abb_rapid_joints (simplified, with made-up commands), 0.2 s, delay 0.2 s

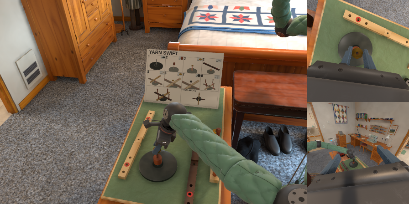R joints 55 35 -21 135 -102 58 -3, 596 -43 667, 37 93 -7, 90 -33 28, 110. L joints 53 70 -66 106 -125 70 61, 765 526 133, 36 15 -92, 38 -92 0, 32. Torso joints 813. Camera 365 1142 964, 42 -66 -62, -86 -50 -6
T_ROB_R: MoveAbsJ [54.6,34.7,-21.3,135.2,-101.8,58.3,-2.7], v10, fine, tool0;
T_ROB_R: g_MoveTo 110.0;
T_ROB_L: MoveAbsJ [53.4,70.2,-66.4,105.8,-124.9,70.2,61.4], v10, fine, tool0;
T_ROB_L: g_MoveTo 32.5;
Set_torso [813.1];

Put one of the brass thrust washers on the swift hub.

T_ROB_R: MoveAbsJ [54.6,34.7,-21.3,135.3,-101.8,58.3,-2.6], v10, fine, tool0;
T_ROB_L: MoveAbsJ [52.9,69.9,-66.5,105.4,-125.5,69.7,61.5], v20, fine, tool0;
T_ROB_L: g_MoveTo 22.8;
